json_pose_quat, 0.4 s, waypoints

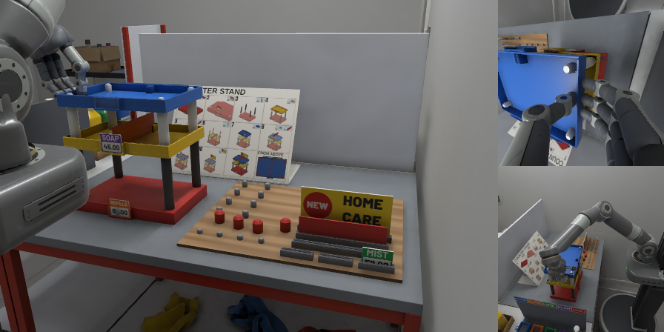R 570 263 308, 2 -41 -91, 2 91 -41, 3, tips 0 -16 177, 30 10 177, 0 10 177, -30 10 177. Base. Camera -369 -525 491, 90 30 -33, 31 -95 -1
{"arm": {"position": [0.570, 0.263, 0.308], "rotation": [0.010, 0.009, 0.978, -0.209], "gripper": 0.003, "thumb": [0.000, -0.016, 0.177], "index": [0.030, 0.010, 0.177], "middle": [0.000, 0.010, 0.177], "ring": [-0.030, 0.010, 0.177]}, "base": [0.000, 0.000, 0.000]}

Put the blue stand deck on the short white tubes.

{"arm": {"position": [0.570, 0.262, 0.306], "gripper": 0.010, "thumb": [0.000, -0.018, 0.176], "index": [0.030, 0.014, 0.177], "middle": [0.000, 0.014, 0.177], "ring": [-0.030, 0.014, 0.177]}}
